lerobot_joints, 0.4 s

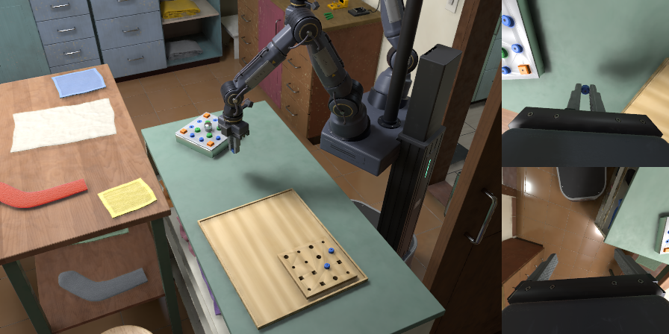R joints -33 32 5 75 -19 86 41, 446 -1 309, 0 0 -100, 0 100 0, 110. L joints 24 18 -36 100 -1 49 32, 286 548 110, -1 0 -100, -100 3 1, 15. Torso joints 561. Base. Camera -691 1522 1157, 52 -57 -64, -74 -67 -1
{"right_j1.pos": -33.0, "right_j2.pos": 32.1, "right_j3.pos": 5.3, "right_j4.pos": 75.1, "right_j5.pos": -18.6, "right_j6.pos": 85.9, "right_j7.pos": 41.3, "right_grip.pos": 100, "left_j1.pos": 23.8, "left_j2.pos": 18.0, "left_j3.pos": -35.8, "left_j4.pos": 99.6, "left_j5.pos": -0.9, "left_j6.pos": 48.8, "left_j7.pos": 32.0, "left_grip.pos": 14, "t1.pos": 561.4, "forward.pos": 0.0, "left.pos": 0.0, "turn_left.pos": 0.0}

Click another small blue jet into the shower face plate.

{"right_j1.pos": -33.0, "right_j2.pos": 32.0, "right_j3.pos": 5.3, "right_j4.pos": 75.3, "right_j5.pos": -18.6, "right_j6.pos": 85.8, "right_j7.pos": 41.3, "right_grip.pos": 100, "left_j1.pos": 15.6, "left_j2.pos": 28.4, "left_j3.pos": -35.8, "left_j4.pos": 87.6, "left_j5.pos": 3.0, "left_j6.pos": 53.8, "left_j7.pos": 44.9, "left_grip.pos": 0, "t1.pos": 562.2, "forward.pos": 0.0, "left.pos": 0.0, "turn_left.pos": 0.0}
